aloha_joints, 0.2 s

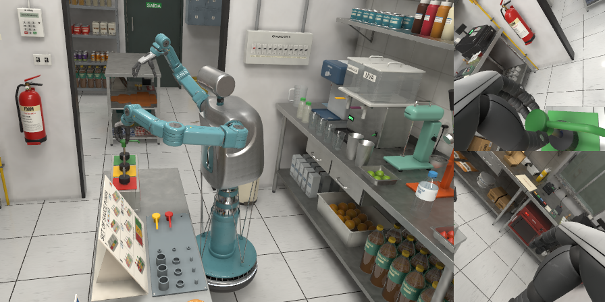R joints 148 70 -81 95 -84 110 -153, 402 -408 487, 0 0 -100, 100 0 0, 96, tips 15 -12 123, 21 106 124, 4 106 125. L joints 105 4 -86 67 89 -59 11, 568 -104 226, -2 -3 -100, -58 81 -1, 29, tips 16 -23 124, 24 -67 126, 7 -66 125. Torso joints 267. Base. Camera 731 1739 1039, -34 -84 -42, -94 34 8
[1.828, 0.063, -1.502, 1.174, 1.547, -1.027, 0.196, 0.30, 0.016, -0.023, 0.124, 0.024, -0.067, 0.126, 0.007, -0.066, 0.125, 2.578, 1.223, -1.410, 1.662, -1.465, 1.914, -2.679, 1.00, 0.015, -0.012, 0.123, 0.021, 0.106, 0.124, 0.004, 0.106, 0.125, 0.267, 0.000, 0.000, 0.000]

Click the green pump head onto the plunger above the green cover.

[1.804, 0.060, -1.514, 1.172, 1.532, -1.013, 0.194, 0.14, 0.019, -0.051, 0.116, 0.022, -0.052, 0.122, 0.005, -0.054, 0.120, 2.576, 1.220, -1.411, 1.657, -1.467, 1.913, -2.682, 1.00, 0.015, -0.012, 0.123, 0.021, 0.106, 0.124, 0.004, 0.106, 0.125, 0.266, 0.000, 0.000, 0.000]
